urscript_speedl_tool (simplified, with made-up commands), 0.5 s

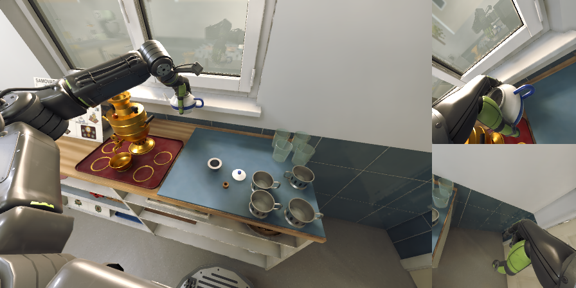R 506 241 118, 1 100 -1, 68 0 73, 38, tips 15 10 124, 15 84 125, 6 43 74, -10 40 66, -22 39 60. L -124 284 548, 0 100 10, -12 10 -99, 96, tips 16 10 123, 21 -104 125, 4 -102 126, -13 -99 122, -28 -99 105. Base. Head 14 43. Camera 544, 0 68 73, 100 0 0

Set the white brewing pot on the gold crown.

right: speedl(in_tool([0.001, 0.000, 0.000, 0.00, 0.00, 0.00]), a=5)
right: rq_move(154)
right: set_thumb([0.000, 0.000, 0.000])
right: set_index([0.000, 0.000, 0.000])
right: set_middle([0.000, 0.000, 0.000])
right: set_ring([0.000, 0.000, 0.000])
right: set_little([0.000, 0.000, 0.000])
left: speedl(in_tool([-0.247, 0.007, -0.112, 0.00, 0.00, 0.00]), a=5)
left: rq_move(37)
left: set_thumb([-0.002, 0.001, -0.001])
left: set_index([0.000, 0.000, 0.000])
left: set_middle([0.000, 0.003, 0.000])
left: set_ring([0.002, 0.006, 0.002])
left: set_little([0.000, 0.000, 0.000])
set_base([0.000, 0.000, 0.000])
set_head([0.00, 0.00])
